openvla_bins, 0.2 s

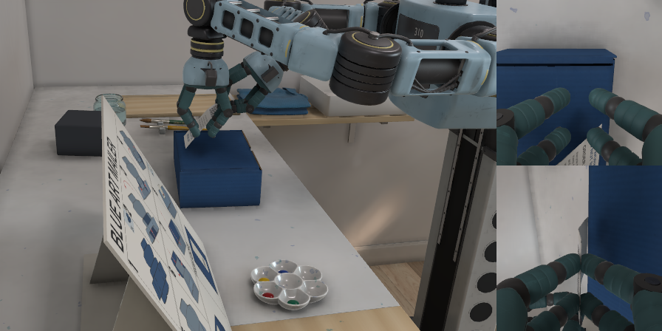R -49 -125 1121, -78 62 11, 61 69 40, 0, tips 19 -5 131, 19 7 130, -19 6 131, -19 -5 131. L -85 -73 1049, -7 93 37, -98 -1 -18, 14, tips 18 15 131, 19 -15 131, -19 -15 131, -19 14 131. Base. Camera 486, 5 -92 -38

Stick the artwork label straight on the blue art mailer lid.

128 131 129 128 128 128 0 128 128 128 128 128 128 128 128 128 128 128 128 128 128 128 128 128 128 33 128 128 128 128 128 128 128 128 128 128 128 128 128 128 128
